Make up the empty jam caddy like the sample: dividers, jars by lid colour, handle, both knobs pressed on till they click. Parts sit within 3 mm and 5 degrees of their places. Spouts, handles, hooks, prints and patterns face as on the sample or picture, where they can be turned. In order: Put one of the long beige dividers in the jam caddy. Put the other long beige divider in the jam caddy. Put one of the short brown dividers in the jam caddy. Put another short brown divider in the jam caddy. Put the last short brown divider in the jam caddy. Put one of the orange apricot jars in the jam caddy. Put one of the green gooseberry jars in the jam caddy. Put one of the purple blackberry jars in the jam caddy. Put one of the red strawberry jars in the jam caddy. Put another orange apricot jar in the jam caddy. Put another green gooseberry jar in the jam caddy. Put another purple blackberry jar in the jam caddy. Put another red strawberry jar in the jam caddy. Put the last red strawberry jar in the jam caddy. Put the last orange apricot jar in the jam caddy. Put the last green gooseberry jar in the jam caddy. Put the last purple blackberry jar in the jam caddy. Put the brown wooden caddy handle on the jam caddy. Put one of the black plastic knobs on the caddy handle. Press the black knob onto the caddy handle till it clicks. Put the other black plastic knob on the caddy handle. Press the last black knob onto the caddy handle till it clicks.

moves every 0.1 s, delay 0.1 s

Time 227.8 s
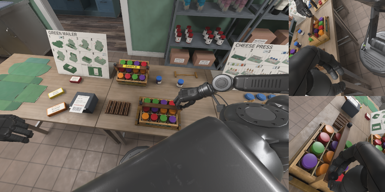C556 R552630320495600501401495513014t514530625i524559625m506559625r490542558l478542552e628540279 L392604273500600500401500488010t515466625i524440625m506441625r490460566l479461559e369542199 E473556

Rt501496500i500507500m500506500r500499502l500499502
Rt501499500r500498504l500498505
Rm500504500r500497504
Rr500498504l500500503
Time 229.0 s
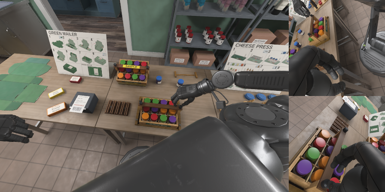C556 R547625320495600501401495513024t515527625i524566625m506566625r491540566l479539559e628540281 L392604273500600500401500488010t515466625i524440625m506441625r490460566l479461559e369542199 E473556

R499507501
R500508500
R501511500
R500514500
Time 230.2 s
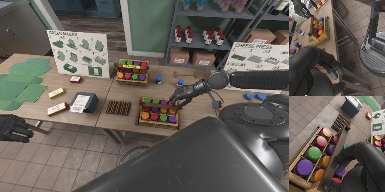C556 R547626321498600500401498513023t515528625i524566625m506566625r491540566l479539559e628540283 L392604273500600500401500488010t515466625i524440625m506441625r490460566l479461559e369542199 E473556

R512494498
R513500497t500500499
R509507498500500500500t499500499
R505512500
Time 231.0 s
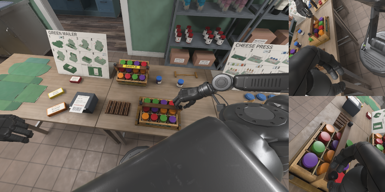C556 R552630320497600500401497513024t515527625i524566625m506566625r491540566l479539559e628540280 L392604273500600500401500488010t515466625i524440625m506441625r490460566l479461559e369542199 E473556

R499499500
hold
hold
Rt500506500i500495500m500495500
hold
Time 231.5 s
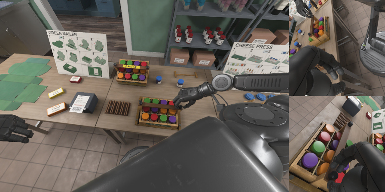C556 R552630320497600501401497513024t515527625i524566625m506566625r491540566l479539559e628540280 L392604273500600500401500488010t515466625i524440625m506441625r490460566l479461559e369542199 E473556

Ri499494500m500495500
Rt500505500i499494500m500495500
Rt500500499i500494500m500495500
Rt500502500i500498500m500499500
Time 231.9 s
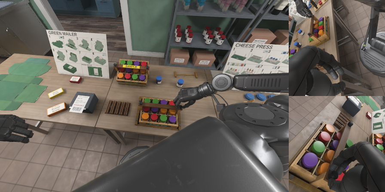C556 R552630320497600500401497513013t515532625i524560626m506560626r491540566l479539559e628540280 L392604273500600500401500488010t515466625i524440625m506441625r490460566l479461559e369542199 E473556

Rt500505499i500498499m500499499r499500499
Rt501506499i499499499r499500497l500501498
R500499500t501507498i499498499m500497499
R500497501r500500497l500500498
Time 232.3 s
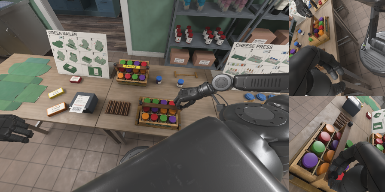C556 R552630320497600500401497513012t515533625i524559626m506560626r490540564l479539558e628540280 L392604273500600500401500488010t515466625i524440625m506441625r490460566l479461559e369542199 E473556

R500496501i500497499r500501498l500500498
hold
hold
R499498500
hold
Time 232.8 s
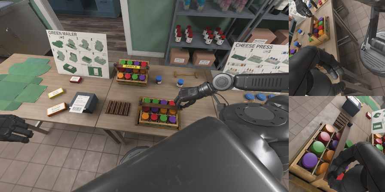C556 R552629320497600500401497513012t515533625i524559626m506560626r490541562l478540556e628539279 L392604273500600500401500488010t515466625i524440625m506441625r490460566l479461559e369542199 E473556

Rt500504499
Rt500501500i500499500m500499500
Rt500499500i500501500m500501500
Rt500499500i500502500m500502500
Rt500498500i500503500m500502500
Rt500498500i500503500m500503500
Rt500495500i500506500m500506500r500500501l500500501
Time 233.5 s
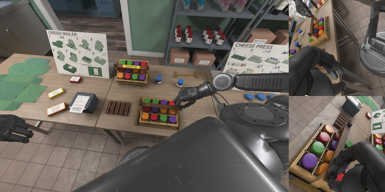C556 R552629320497600501401497513016t515531625i524562626m506562626r490541562l478540556e628539279 L392604273500600500401500488010t515466625i524440625m506441625r490460566l479461559e369542199 E473556

Rt500490499i500510499m500510499r500500502l500500502
Rt500487499i499514499m500513499l501499502
Ri499510500r500500502l500500502
Rr500500502
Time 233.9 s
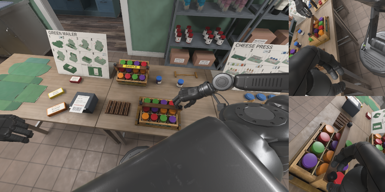C556 R552629320497600500401497513034t515522624i524571625m506571626r490541564l478539558e628539279 L392604273500600500401500488010t515466625i524440625m506441625r490460566l479461559e369542199 E473556

Rl500500502
R500498501r500499501
R500488501
R500475501e503495484
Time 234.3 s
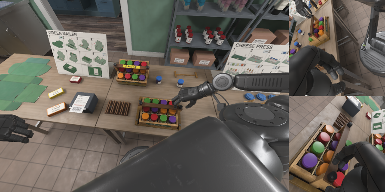C556 R552629320497600500401497513045t515516624i524577625m506577625r490541566l478539560e628539279 L392604273500600500401500488010t515466625i524440625m506441625r490460566l479461559e369542199 E473556

R501459501e504495474
R505450502e503493470
R518451506500500499500e501494470
R532458512e501497471
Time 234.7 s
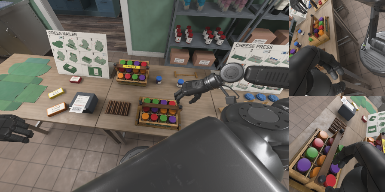C556 R553614320497600501401497513046t515516624i523577625m506577625r490540566l478539560e629537270 L392604273500600500401500488010t515466625i524440625m506441625r490460566l479461559e369542199 E473556

R544470517499500499500e501500476
R550482519499500499500e500503485
R552491520499500498500
R551496519
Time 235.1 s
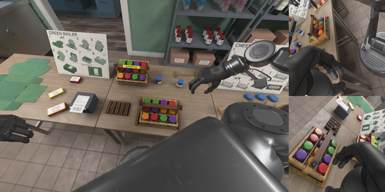C556 R572601326498600501401498513046t515516624i523577625m506577625r490540566l478539560e630537259 L392604273500600500401500488010t515466625i524440625m506441625r490460566l479461559e369542199 E473556

R540499516
R528500511
R514500506
hold
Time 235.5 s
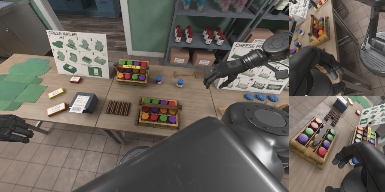C556 R586601331499600500401499513046t515516624i523577625m506577625r490540566l478539560e630538259 L392604273500600500401500488010t515466625i524440625m506441625r490460566l479461559e368542199 E473556

R499499501500500499500
hold
hold
hold
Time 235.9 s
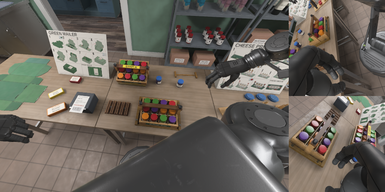C556 R588601332500600500401500513046t515516624i523577625m506577625r490540566l478539560e630538260 L392604273500600500401500488010t515466625i524440625m506441625r490460566l479461559e368542199 E473556

hold
R499500502
hold
hold
hold
